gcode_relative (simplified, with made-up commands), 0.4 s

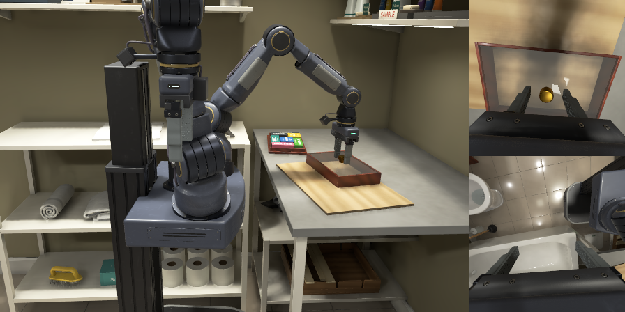R 67 -484 329, 0 0 -100, 0 100 0, 110. L 525 244 66, 0 1 -100, -28 96 1, 61. Base. Camera 177 -1148 531, -3 95 -32, 100 3 1

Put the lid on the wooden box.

T2 G91 G1 X-0.4 Y-0.4 Z0.1 A-0.2 B-0.1 C0.0 S21.2
